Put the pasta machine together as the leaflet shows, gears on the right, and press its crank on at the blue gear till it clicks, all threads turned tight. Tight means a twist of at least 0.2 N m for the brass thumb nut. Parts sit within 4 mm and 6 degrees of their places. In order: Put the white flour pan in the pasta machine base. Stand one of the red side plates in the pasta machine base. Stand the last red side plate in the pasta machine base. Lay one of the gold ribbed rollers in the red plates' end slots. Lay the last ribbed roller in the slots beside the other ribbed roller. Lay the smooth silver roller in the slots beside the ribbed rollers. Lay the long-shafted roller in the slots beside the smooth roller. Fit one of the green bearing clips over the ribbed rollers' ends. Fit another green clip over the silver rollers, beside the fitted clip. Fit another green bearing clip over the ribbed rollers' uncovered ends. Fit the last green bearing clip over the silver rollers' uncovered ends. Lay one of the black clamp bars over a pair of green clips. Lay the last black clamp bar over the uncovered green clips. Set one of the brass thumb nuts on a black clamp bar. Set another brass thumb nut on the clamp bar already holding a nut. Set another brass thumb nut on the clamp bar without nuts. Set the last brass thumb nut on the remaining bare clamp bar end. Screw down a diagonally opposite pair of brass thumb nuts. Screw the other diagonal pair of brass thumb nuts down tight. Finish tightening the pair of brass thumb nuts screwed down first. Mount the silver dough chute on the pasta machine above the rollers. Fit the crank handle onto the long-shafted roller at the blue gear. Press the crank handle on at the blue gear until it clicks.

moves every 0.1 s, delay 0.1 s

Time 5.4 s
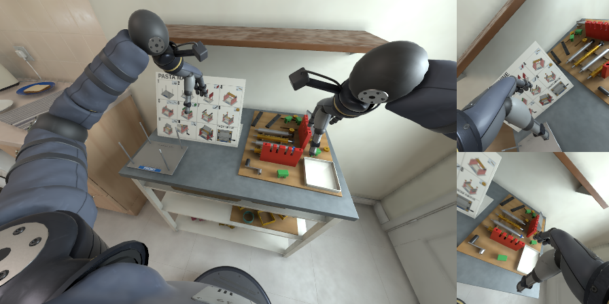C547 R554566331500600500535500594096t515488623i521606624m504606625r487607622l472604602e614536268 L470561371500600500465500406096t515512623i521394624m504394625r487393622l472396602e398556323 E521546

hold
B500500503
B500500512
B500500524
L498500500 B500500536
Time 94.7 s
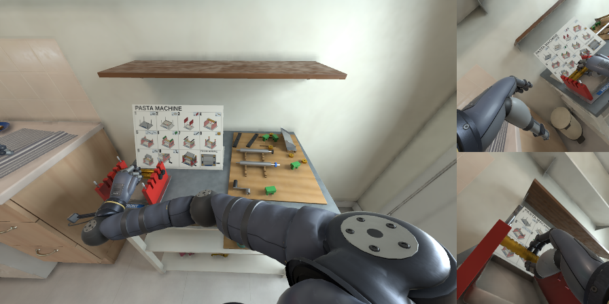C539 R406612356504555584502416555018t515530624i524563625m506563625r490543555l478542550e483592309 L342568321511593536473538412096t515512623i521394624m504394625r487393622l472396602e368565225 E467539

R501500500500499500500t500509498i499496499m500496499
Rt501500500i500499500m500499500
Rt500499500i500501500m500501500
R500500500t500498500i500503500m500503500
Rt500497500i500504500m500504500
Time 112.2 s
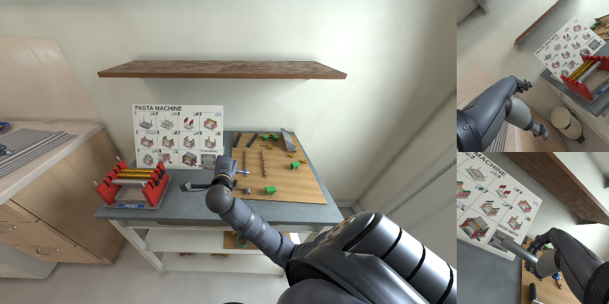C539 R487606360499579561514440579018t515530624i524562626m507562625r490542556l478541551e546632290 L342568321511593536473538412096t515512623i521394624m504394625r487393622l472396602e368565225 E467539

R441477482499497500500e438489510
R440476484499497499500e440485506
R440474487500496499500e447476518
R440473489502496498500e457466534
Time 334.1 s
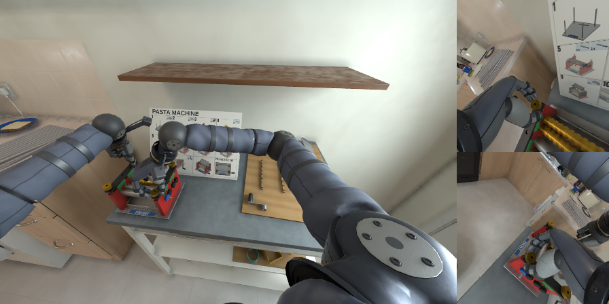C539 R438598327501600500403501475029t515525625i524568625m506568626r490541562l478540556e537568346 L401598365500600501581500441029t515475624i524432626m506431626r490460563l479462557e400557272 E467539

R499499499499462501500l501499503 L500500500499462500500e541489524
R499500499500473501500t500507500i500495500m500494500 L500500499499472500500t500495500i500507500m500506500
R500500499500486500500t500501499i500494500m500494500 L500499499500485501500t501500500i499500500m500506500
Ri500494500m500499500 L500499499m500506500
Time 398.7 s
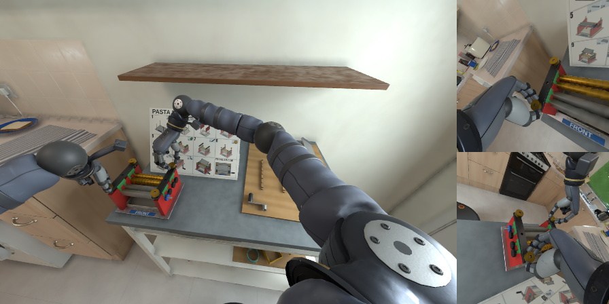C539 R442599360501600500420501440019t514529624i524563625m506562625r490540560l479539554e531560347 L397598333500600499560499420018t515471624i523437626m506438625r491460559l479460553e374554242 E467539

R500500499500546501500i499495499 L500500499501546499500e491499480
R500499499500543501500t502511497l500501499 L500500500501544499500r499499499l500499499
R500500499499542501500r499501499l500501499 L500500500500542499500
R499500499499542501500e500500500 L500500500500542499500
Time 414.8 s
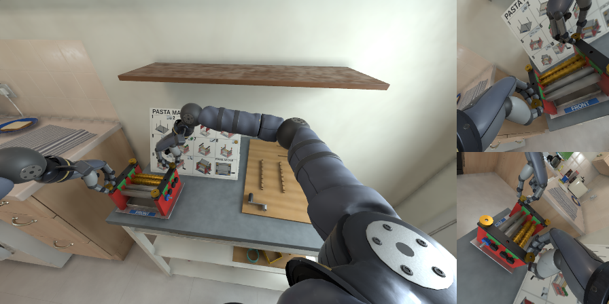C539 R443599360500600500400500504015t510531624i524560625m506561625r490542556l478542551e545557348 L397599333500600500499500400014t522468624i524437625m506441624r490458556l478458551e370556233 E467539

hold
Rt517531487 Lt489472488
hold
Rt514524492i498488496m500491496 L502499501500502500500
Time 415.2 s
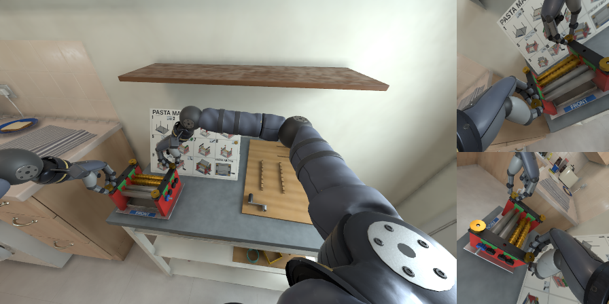C539 R443599360500600500401500516015t510531624i524561625m505560624r490543556l478542551e546557347 L397599333500600500492500400014t521468624i524437625m505441624r490457556l478458551e370557232 E467539

R500499498500499500500t505508498i499496499m500497499 L502499501500507500500t489472488
Rt500499500i500501500m500501500 L503499501500512500500
R500500498500499499500t500498500i499502500m500502500 L503499501500510500500t488471487
R500500498t501497500i500503500m500503500
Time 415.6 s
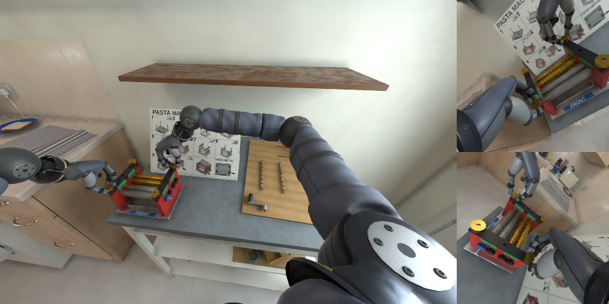C539 R443599360499600500401499515018t509529624i524562625m505561625r490543556l478542551e546557348 L397599333500600500481500402015t519468624i524437625m505441624r490457556l478458551e370558233 E467539

Rt501497500i500504500m500504500
Rt504494500i500507500m500508500r500498504l500498504
Rt506495500l500499503 Lt489471487
Rt505498500m501504500r500498507l501498506
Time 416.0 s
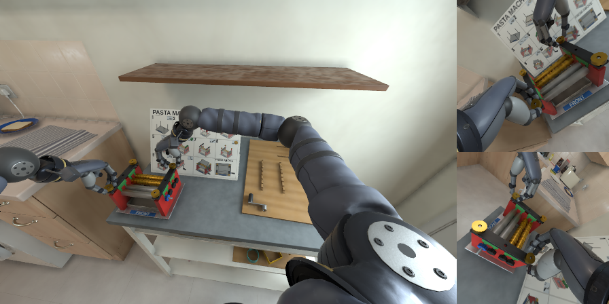C539 R442599359500600500401500514027t510524624i524567625m505566625r490542557l478541552e545556348 L397599333500600500480500402015t518468624i524437625m505440624r490457556l478458551e370558233 E467539

R502501501l501499504
Rt501501501r500500504l501499504
Rr500500502
Rt500501500r500500502
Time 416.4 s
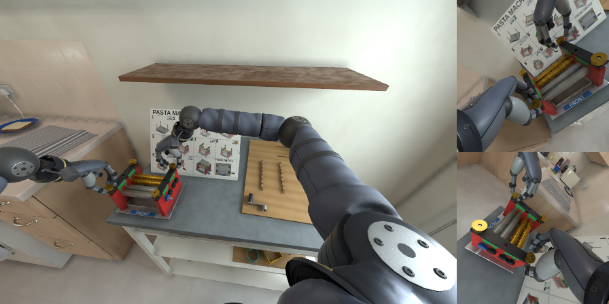C539 R443599360500600500401500514033t515522624i524570625m506570625r490540564l479539558e546557348 L397599333500600500480500402015t517469624i524437625m505440625r490457556l478458551e370558233 E467539

Rl500500501
hold
L502500501500507500500
L502500500500516500500
L502499501500518500500
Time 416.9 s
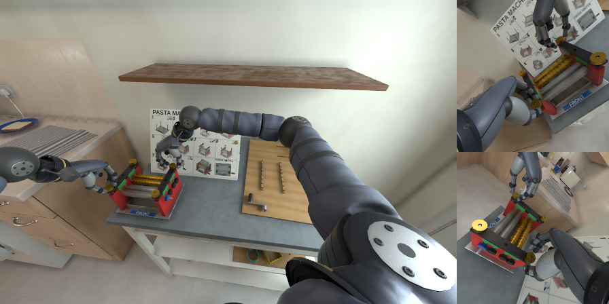C539 R443599360500600500401500514032t515523624i524570625m506570625r490540566l479539560e546557348 L397599333500600500477500403015t517469624i524437625m505440625r490457556l478458551e370558233 E467539

hold
hold
R501500500
Lt514476490i497517494m500512494
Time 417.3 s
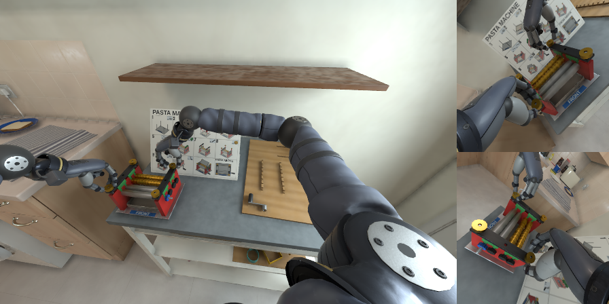C539 R443600359500600500401500514032t515523624i524570625m506570625r490540566l479539560e546557347 L397599334500600501462501407000t501453618i524439625m505443624r490457556l478458551e371559234 E467539

L502499496499501500500t515489497i497514495
hold
R499498496 Lt512491497i498512496m500512495
R499497495 Lt512490496i498514495m499513494
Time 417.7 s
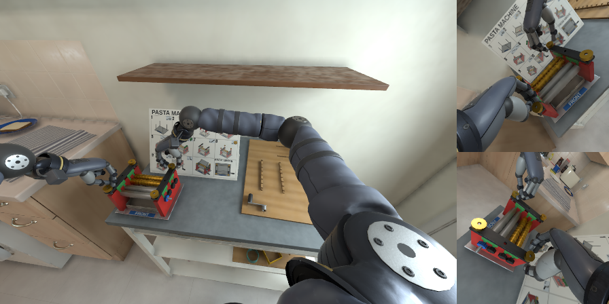C539 R443600359500600500401500514032t515523624i524570625m506570625r490540566l479539560e545557347 L397599334500600501461501408000t505446616i523443624m506442624r490457556l478458551e371559234 E467539

Lm499514493
Lt512490496i497515494m499515493
R500499498
Lt512489496
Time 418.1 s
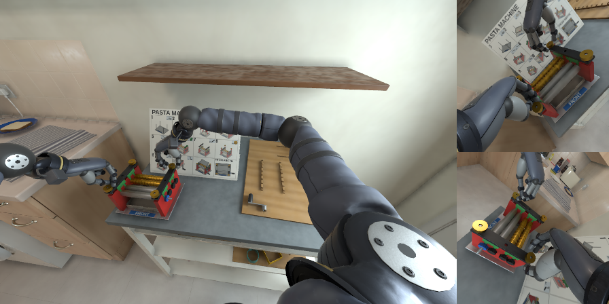C539 R442599359500600500401500514032t515523624i524570625m506570625r490540566l479539560e545556347 L397599334500600501461501408000t506446616i525443625m507442625r490457556l478458551e371559234 E467539

Lt511489496
L501502494499497500500t510498500i497508497m498509496r500500502l500501501
L500502494499494500500t508516505i499497499m499498498r500501503l501503503
L500502494498490500500t507528507i499489500m500489500r500502508l501502507
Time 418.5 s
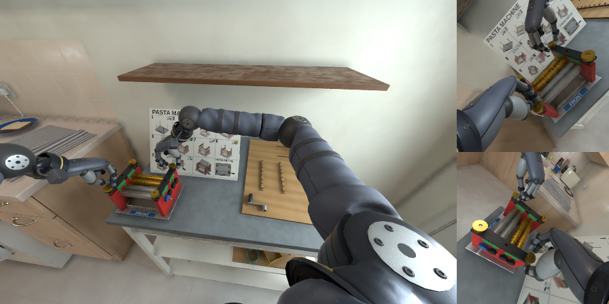C539 R442599359500600500401500514032t515523624i524570625m506570625r490540566l479539560e545556347 L397599334500600502464502407000t506446617i525443625m508442625r490458557l478459552e371559234 E467539

L500502494498485500500t508532508i499487500m499489500r500501505l501501506
L502503494498474500500t508535509i499490501e499501498
L502505493498462500500t510537508i500497500r500500502l500500502e500502500
L500508494498455500500t512533505e503503507
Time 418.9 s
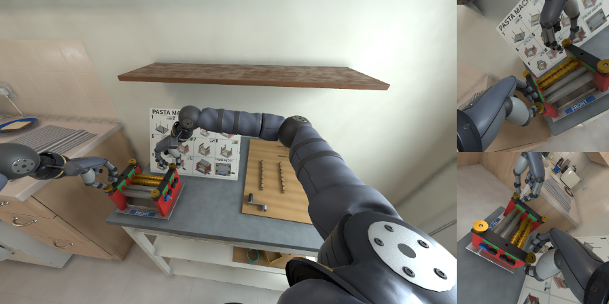C539 R442599359500600500401500514032t515523624i524570625m506570625r490540566l479539560e545556348 L397596334500600501493501400021t511466622i524430625m507431625r490459563l479461558e370558234 E467539

L499505500500453500500t505510501i500501500r500500502e507497517
R500501502 L500502502500452501500t499492499
L501499502500451501500t496487499r500501501
L501498500500451501500e519492535
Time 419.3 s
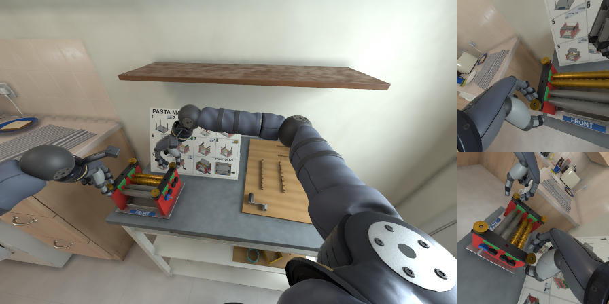C539 R443598359500600500401500514032t515523624i524570625m506570625r490540566l479539560e546556347 L397599333501600500558499419037t517482625i524431625m507431625r490459565l478461559e373557239 E467539

Re501497500 L500499499500452501500
L499499499500459501500
R499500500 L499499500500469501500i500502500m500502500
L499500500499482501500t499497500i500504500m500505500
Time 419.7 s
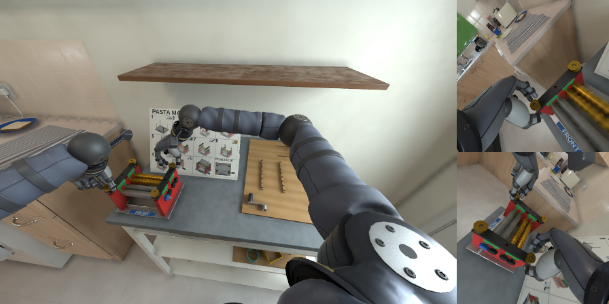C539 R443598359500600500401500514032t515523624i524570625m506570625r490540566l479539560e545555348 L397599333501600500595499470031t516476624i524431625m507431625r490460566l478461559e381555253 E467539

Li500504500
R500499499 Lt500496500i500505500m500505500
Lt500496500i500505500m500505500
Lt500496500i500505500m500502500
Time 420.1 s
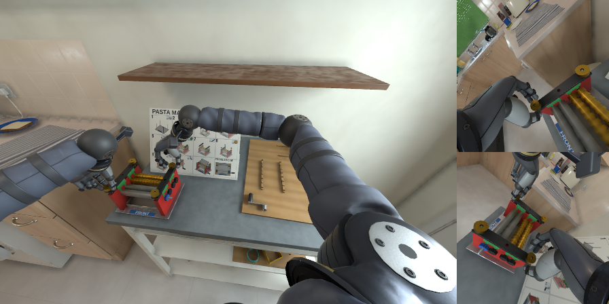C539 R442598359500600500401500514032t515523624i524570625m506570625r490540566l479539560e545555348 L397599333500600500598500480021t515473624i524437625m507436626r490460566l478461559e384555257 E467539

Lt500498499i500501499m500502499
Lt501486496i499506498m499507497r500499498l501500499
Lt503475491i498511495m499512494r500500497l501500497
Lt503471489i497514495m499515493r500500497
Lr500500497l501500497
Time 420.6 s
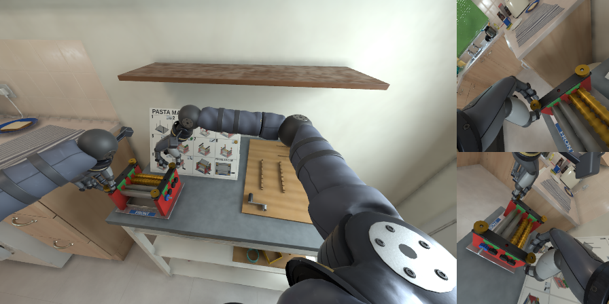C539 R442598359500600500401500514032t515523624i524570625m506570625r490540566l479539560e545555348 L397599333500600500598500479017t515470624i524439625m506438625r490460564l479461557e384555257 E467539

L500499499500511500500i498514495r500500497
L500499499500524500500r500500497l500500498
L500499499501530500500r500500497l500500498
L500499499501531500500e483499475
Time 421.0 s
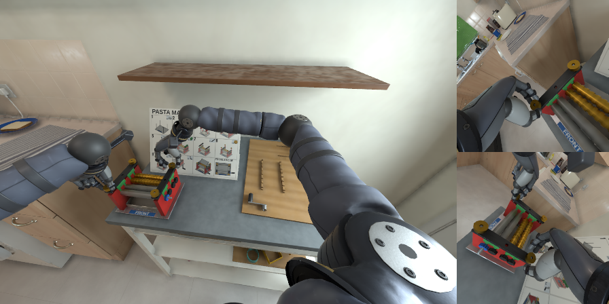C539 R443598359500600500401500514032t515523624i524570625m506570625r490540566l479539560e546555348 L397599333500600500588500452016t520469624i524438625m506439624r490460560l479461554e379556251 E467539

L500499500500522500500t497472489r500499498l500499498
L501499500500509500500
Lt492473489i497516494m500510495r500499498
hold
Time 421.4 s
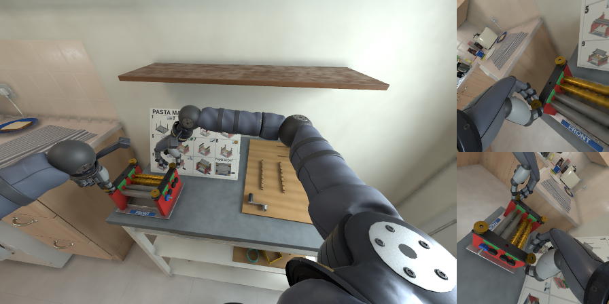C539 R443599359500600500401500514032t515523624i524570625m506570625r490540566l479539560e546556348 L397599333500600500577500437015t523469624i524438625m505441624r490459558l479460552e377556246 E467539

Lt490473488r499499499l500499499
hold
R500500501 Lt489473488r500498499l500499499
R501501502 L501499501
Lt488473489
